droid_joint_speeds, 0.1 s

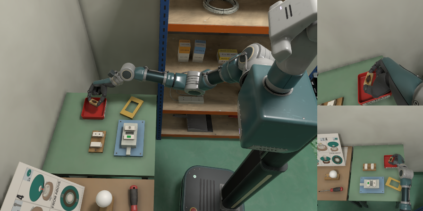R joints 29 21 -9 71 47 -45 32, 710 -184 83, 28 68 -68, 92 -38 0, 24, tips 14 20 124, 15 73 125, 6 45 62, -11 44 55, -22 42 50. Torso joints 748. Camera 332 455 992, 6 -58 -81, -99 -13 2

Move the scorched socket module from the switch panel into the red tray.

[0.03, -0.08, -0.10, -0.07, -0.27, 0.03, 0.08, 0.91, -0.007, -0.026, 0.009, -0.008, 0.024, 0.010, 0.000, 0.000, 0.000, 0.000, 0.000, 0.000, 0.000, 0.000, 0.000, 0.000]
